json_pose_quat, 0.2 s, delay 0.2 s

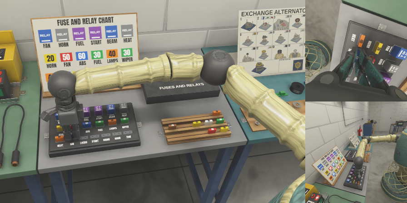R 797 214 865, 0 0 -100, 90 -43 0, 8. Base. Camera 109 450 1747, 53 -46 -71, -60 -79 6
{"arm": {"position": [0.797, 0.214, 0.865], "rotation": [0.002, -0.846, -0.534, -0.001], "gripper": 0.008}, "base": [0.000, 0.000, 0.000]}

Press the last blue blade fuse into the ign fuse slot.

{"arm": {"position": [0.798, 0.213, 0.848], "gripper": 0.000}}
